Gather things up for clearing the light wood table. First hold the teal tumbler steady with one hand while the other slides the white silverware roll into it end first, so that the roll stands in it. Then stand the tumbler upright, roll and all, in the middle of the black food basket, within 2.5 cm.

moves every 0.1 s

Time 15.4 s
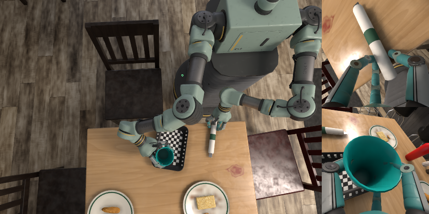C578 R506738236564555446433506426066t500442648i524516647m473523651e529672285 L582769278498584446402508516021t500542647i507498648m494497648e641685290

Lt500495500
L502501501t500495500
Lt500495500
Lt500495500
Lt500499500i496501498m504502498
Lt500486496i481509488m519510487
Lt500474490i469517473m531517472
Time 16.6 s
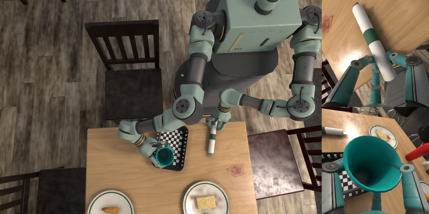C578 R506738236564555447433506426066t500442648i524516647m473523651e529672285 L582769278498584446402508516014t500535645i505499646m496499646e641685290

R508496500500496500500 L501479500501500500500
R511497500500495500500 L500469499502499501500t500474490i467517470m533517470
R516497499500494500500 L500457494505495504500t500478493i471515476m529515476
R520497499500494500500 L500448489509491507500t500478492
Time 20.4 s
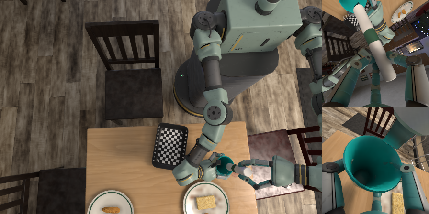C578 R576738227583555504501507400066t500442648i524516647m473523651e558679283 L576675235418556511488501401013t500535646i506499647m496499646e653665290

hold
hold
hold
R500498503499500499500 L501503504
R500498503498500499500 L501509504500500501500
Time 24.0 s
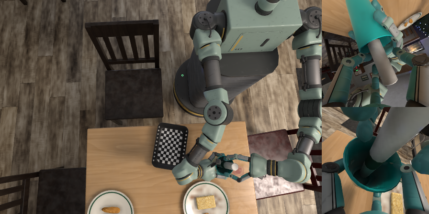C578 R576738227584554503501505400066t500442648i524516647m473523651e558679283 L576715236416553511488501401044t500553646i517491647m484491646e661695290

L500498501
hold
hold
hold
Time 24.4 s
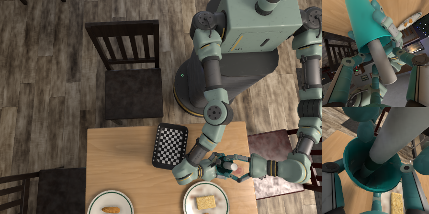C578 R576738227584554503501505400066t500442648i524516647m473523651e558679283 L576715235416553511488501401044t500553646i517491647m484491646e661695290

L504496502t500487500i515491500m485491500
L507493502t500495500i525485500m474485500
L513489502t500499500i525485500m475485500
L518485503
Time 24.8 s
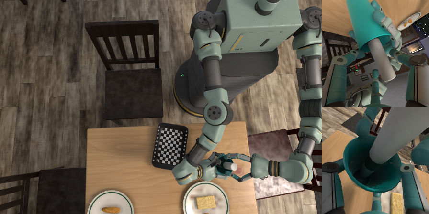C578 R576738227584554503501505400066t500442648i524516647m473523651e558679283 L577713235416553510488501401070t500547646i536479647m464479647e662694290

R497498503 L525480503
R493498505500502500500 L531476502
R487498507500504500500 L538473499
R481498510500505500500 L542473496m499500500
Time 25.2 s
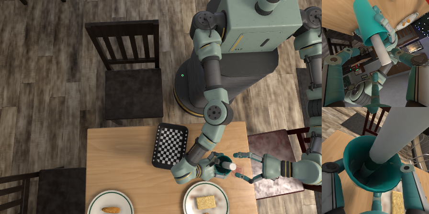C578 R574738227584554502499505400066t500442648i524516647m473523651e558678283 L586707235416553510488501401083t500550647i543475647m457475647e669691290

R473498512500507500500 L543474495
R465498514500508500500 L540476494
R457498516500511500500e482487499 L534479495
R451498519500512500500 L528483496
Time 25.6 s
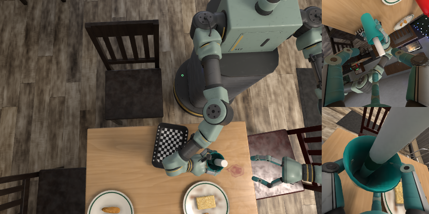C578 R566738230584554496492505400066t500442648i524516647m473523651e556674283 L598700233416553510488501401084t500550647i543475647m457475647e675685291

R446498521500513500500 L521487498
R443498522500514500500 L514491500
R442499523500514500500 L508494501
R442499522500515500500
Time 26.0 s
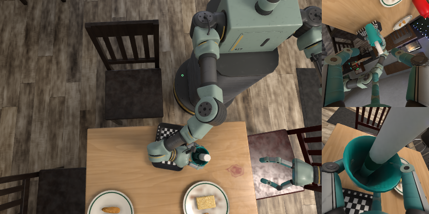C578 R546738237582554481475505403066t500442648i524516647m473523651e547669283 L605696232416553510488501401084t500550647i543475647m457475647e677682291

R443499522500515500500
R445499521500514500500
R450499519500512500500
R456501517500510500500
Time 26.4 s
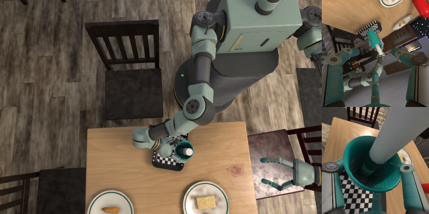C578 R528738243578554468460504409066t500442648i524516647m473523651e536667284 L606696231416553511488501401084t500550647i543475647m457475647e677681291

R465503514
R472505512
R480505508
R486504506500501500500
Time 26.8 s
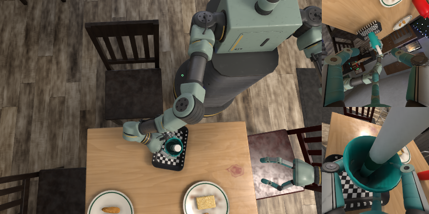C578 R517740246576553464455505411066t500442648i524516647m473523651e528668285 L605696231416553511488501401084t500550647i543475647m457475647e677681291

hold
R497500503
hold
hold
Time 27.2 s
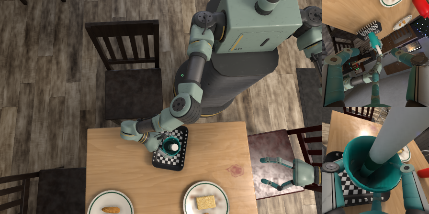C578 R515741247576553463454505411066t500442648i524516647m473523651e526669286 L605696231416553511488501401084t500550647i543475647m457475647e677681291

hold
hold
R501498501
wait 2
R501502501
R501507501e498508500
R501515501
R501521501501500500500
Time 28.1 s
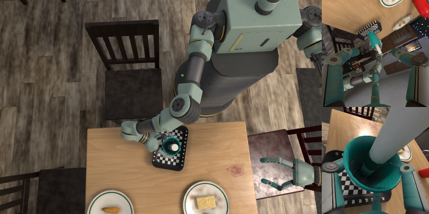C578 R515743247576553463454505411066t500442648i524516647m473523651e526671286 L605696231416553511488501401084t500550647i543475647m457475647e677681291

R501522501
R501521501
R500516501
R500512502
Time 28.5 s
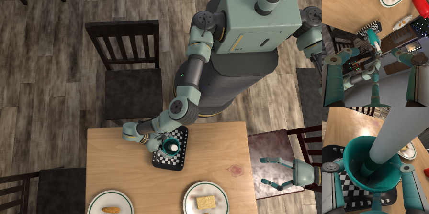C578 R515751247576554464454506411066t500442648i524516647m473523651e525678285 L605696231416553511488501401084t500550647i543475647m457475647e677681291

R500506502
hold
hold
hold
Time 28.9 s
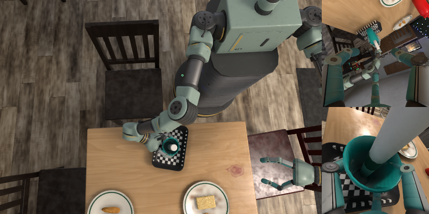C578 R515753247576554464454506411066t500442648i525515647m473523651e525679285 L605696232416553510488501401084t500550647i543475647m457475647e677681291

Rt500507500i510506500m496498500
Rt500485498i520511502m479512500
Rt500481497i520511502
Rt500478495i521511500m478511499
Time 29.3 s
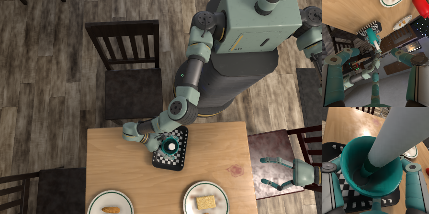C578 R515753247576554464454506411101t500428646i542525649m457532652e525680285 L605696231416553511488501401084t500550647i543475647m457475647e676681291

Rt500489498i521512498m484507497
R501498501t500495500i518510497m493500496
Rt500500502i511506498m496497497
Rt500502502i504501499
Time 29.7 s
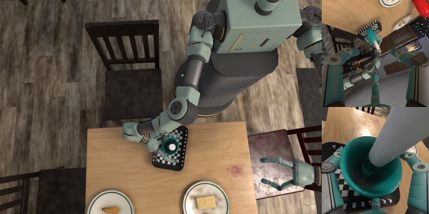C578 R515753247576554464454506411125t500420645i560535647m447533648e525680285 L605696231416553511488501401084t500550647i543475647m457475647e677681291

Rt500504502m501496499
Rt500505501m502497499
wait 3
Rm499500499
R500497502
R497494503
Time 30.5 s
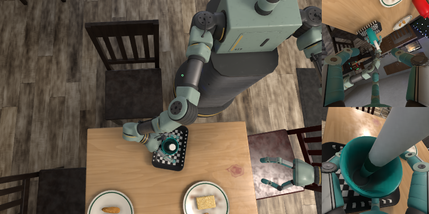C578 R515753247576554464454506411120t500426647i560535647m449530647e525680285 L605696231416553511488501401084t500550647i543475647m457475647e677681291

R492489504
R486484506
R480477508
R475471510
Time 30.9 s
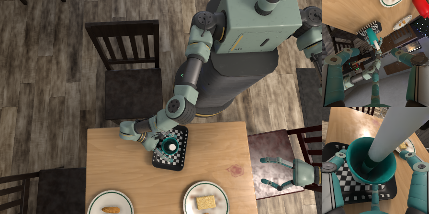C578 R511749248576554464454505411120t500426647i560535647m448530646e522676286 L605696231416553511488501401084t500550647i543475647m457475647e677681291

R470463513
R468456515
R467452516
R469453516
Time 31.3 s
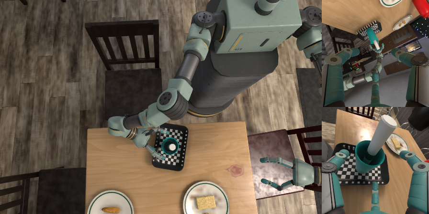C578 R501737252576554464454505411120t500426647i560535647m448530646e513667290 L605696231416553511488501401084t500550647i543475647m457475647e677681291

R474458515
R478464513
R483471510
R488479507
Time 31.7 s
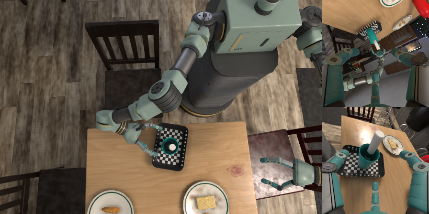C578 R493724256576554464454505411120t500426647i560535647m448530646e507658295 L605696232416553511488501401084t500550647i543475647m457475647e677681291

R493486505
hold
hold
hold
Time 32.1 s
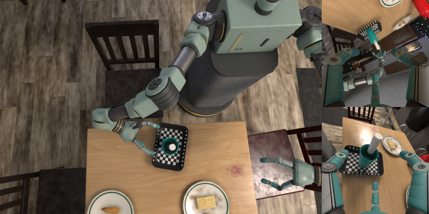C578 R491721257576554464454506411120t500426647i560535647m448530646e505656296 L605696231416553511488501401084t500550647i543475647m457475647e676681291

hold
hold
hold
hold
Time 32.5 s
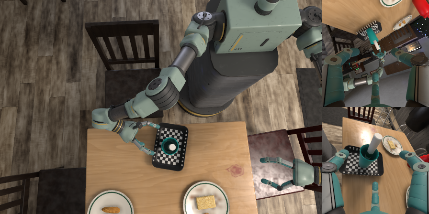C578 R491721257576554464454506411120t500426647i560535647m448530646e505656296 L605696231416553511488501401084t500550647i543475647m457475647e676681291

hold
hold
hold
hold
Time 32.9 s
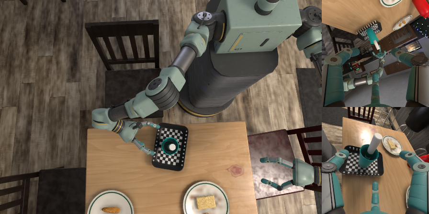C578 R491721257576554464454506411120t500426647i560535647m448530646e505656296 L605696232416553511488501401084t500550647i543475647m457475647e676681291

done
